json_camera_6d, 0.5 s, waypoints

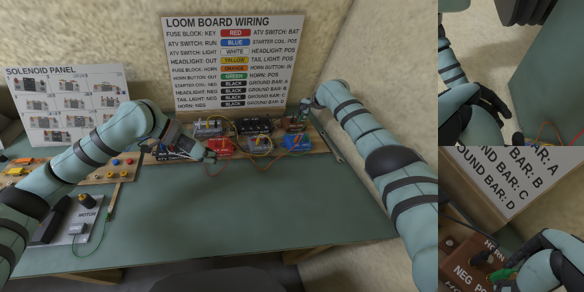R 353 -125 753, 5 66 75, -4 -75 66, 8, tips 13 25 105, 13 54 106, 5 37 62. L -25 18 497, 49 10 86, -71 -53 47, 12, tips 14 -22 91, 14 -57 91, 6 -37 63. Base. Head -5 43. Camera 547, 1 -67 -74
{"right": {"position": [0.353, -0.125, 0.753], "rotation": [-0.998, 0.060, 0.009, -0.038, -0.747, 0.664], "gripper": 0.008, "thumb": [0.013, 0.025, 0.105], "index": [0.013, 0.054, 0.106], "middle": [0.005, 0.037, 0.062]}, "left": {"position": [-0.025, 0.018, 0.497], "rotation": [-0.506, 0.842, 0.188, -0.708, -0.530, 0.467], "gripper": 0.012, "thumb": [0.014, -0.022, 0.091], "index": [0.014, -0.057, 0.091], "middle": [0.006, -0.037, 0.063]}, "base": [0.000, 0.000, 0.000], "head": [-0.086, 0.751]}

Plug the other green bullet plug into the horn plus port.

{"right": {"position": [0.352, -0.126, 0.754], "rotation": [-0.964, -0.165, 0.210, 0.263, -0.723, 0.639], "gripper": 0.007, "thumb": [0.013, 0.025, 0.104], "index": [0.013, 0.054, 0.105], "middle": [0.005, 0.036, 0.062]}, "left": {"position": [-0.024, 0.018, 0.497], "rotation": [-0.506, 0.841, 0.188, -0.708, -0.530, 0.467], "gripper": 0.013, "thumb": [0.014, -0.021, 0.090], "index": [0.014, -0.058, 0.091], "middle": [0.006, -0.037, 0.062]}, "base": [0.000, 0.000, 0.000], "head": [-0.087, 0.751]}
